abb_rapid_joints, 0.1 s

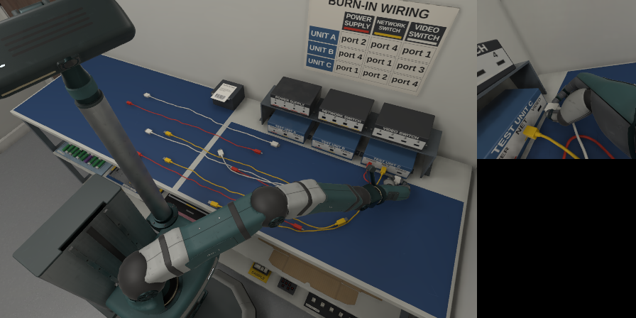R joints -54 72 56 -13 74, 534 708 901, -8 87 -49, 100 6 -5, 6, tips 16 34 124, 15 64 126, 7 45 63. Torso joints 632. Base. Camera 431 -34 1819, -38 49 -78, 85 51 -10
MoveAbsJ [-53.7,71.9,56.0,-13.0,73.7], vmax, fine, tool0;
g_MoveTo 5.9;
Set_thumb [16.2,33.8,124.0];
Set_index [15.4,64.0,125.6];
Set_middle [6.8,45.4,63.0];
Set_torso [631.9];
Set_base [0.0,0.0,0.0];

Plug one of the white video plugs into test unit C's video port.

MoveAbsJ [-54.2,75.8,49.4,-10.3,73.6], vmax, fine, tool0;
g_MoveTo 0.0;
Set_thumb [17.4,49.9,118.7];
Set_index [18.2,46.2,119.7];
Set_middle [6.8,45.5,63.2];
Set_base [-0.1,0.0,0.0];
